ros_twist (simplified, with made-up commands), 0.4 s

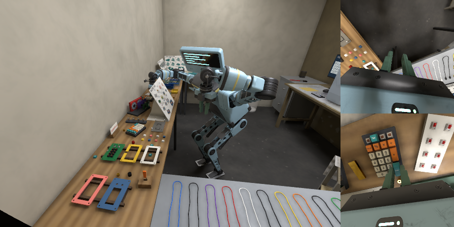R 506 -510 57, 12 -8 -99, -53 -85 1, 17. L 433 383 252, -1 0 -100, -34 94 0, 26. Base. Camera 899 1042 645, -33 -83 -46, -93 37 -1

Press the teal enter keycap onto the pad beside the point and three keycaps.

right_twist: {linear: {x: 0.000, y: 0.000, z: -0.015}, angular: {x: -0.01, y: -0.02, z: 0.00}}
right_gripper: {position: 0.000}
left_twist: {linear: {x: 0.000, y: 0.000, z: 0.000}, angular: {x: 0.00, y: 0.00, z: 0.00}}
left_gripper: {position: 0.026}
cmd_vel: {linear: {x: 0.000, y: 0.000}, angular: {z: 0.000}}
